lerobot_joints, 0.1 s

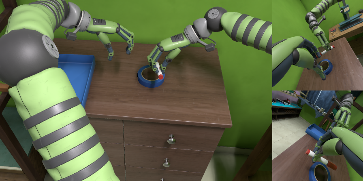R joints -3 69 48 59 -12 57 -70, 661 194 133, -6 28 -96, -19 94 29, 10, tips 14 29 147, 22 54 143, 6 54 144. L joints 25 33 7 74 35 75 -106, 670 345 189, 8 -33 -94, -25 91 -34, 54, tips 15 -6 146, 23 -75 144, 6 -75 143. Torso joints 533. Camera -25 227 759, 68 5 -73, 9 -100 1
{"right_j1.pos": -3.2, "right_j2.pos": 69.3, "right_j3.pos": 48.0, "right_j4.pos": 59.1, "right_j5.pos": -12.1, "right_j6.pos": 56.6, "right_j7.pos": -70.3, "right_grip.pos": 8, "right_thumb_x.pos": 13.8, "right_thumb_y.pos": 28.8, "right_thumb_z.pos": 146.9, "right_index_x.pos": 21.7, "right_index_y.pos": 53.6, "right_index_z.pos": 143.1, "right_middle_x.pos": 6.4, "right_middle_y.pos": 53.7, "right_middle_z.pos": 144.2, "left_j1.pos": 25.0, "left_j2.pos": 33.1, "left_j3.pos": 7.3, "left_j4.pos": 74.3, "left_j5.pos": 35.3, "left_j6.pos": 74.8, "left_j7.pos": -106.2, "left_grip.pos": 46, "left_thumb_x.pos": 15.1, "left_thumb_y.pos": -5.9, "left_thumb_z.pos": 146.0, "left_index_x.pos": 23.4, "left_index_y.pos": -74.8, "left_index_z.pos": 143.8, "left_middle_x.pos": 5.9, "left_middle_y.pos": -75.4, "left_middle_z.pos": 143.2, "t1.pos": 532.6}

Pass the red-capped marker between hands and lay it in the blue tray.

{"right_j1.pos": -5.3, "right_j2.pos": 71.7, "right_j3.pos": 49.9, "right_j4.pos": 58.7, "right_j5.pos": -10.9, "right_j6.pos": 56.1, "right_j7.pos": -71.9, "right_grip.pos": 0, "right_thumb_x.pos": 17.0, "right_thumb_y.pos": 61.4, "right_thumb_z.pos": 142.5, "right_index_x.pos": 19.9, "right_index_y.pos": 37.3, "right_index_z.pos": 135.7, "right_middle_x.pos": 5.7, "right_middle_y.pos": 41.2, "right_middle_z.pos": 138.6, "left_j1.pos": 21.9, "left_j2.pos": 34.1, "left_j3.pos": 7.8, "left_j4.pos": 75.3, "left_j5.pos": 35.5, "left_j6.pos": 71.4, "left_j7.pos": -103.2, "left_grip.pos": 46, "left_thumb_x.pos": 15.3, "left_thumb_y.pos": -6.6, "left_thumb_z.pos": 145.6, "left_index_x.pos": 23.5, "left_index_y.pos": -75.0, "left_index_z.pos": 143.8, "left_middle_x.pos": 5.9, "left_middle_y.pos": -75.6, "left_middle_z.pos": 143.2, "t1.pos": 532.6}
